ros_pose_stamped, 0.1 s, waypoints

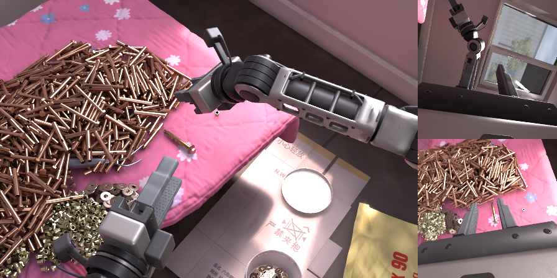R 676 -242 221, 71 3 -71, 4 -100 0, 36. L 483 -13 405, 34 -94 0, 9 3 100, 36. Camera 238 197 972, 37 -42 -83, -72 -69 3
right_pose: {position: {x: 0.6760, y: -0.2416, z: 0.2205}, orientation: {x: -0.924, y: -0.018, z: -0.382, w: 0.007}}
right_gripper: {position: 0.0358}
left_pose: {position: {x: 0.4831, y: -0.0131, z: 0.4053}, orientation: {x: 0.690, y: 0.154, z: 0.091, w: 0.701}}
left_gripper: {position: 0.0359}

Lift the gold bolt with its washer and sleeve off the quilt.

right_pose: {position: {x: 0.6760, y: -0.2417, z: 0.1896}, orientation: {x: -0.923, y: -0.015, z: -0.384, w: 0.010}}
left_pose: {position: {x: 0.4831, y: -0.0132, z: 0.3746}, orientation: {x: 0.690, y: 0.154, z: 0.091, w: 0.701}}
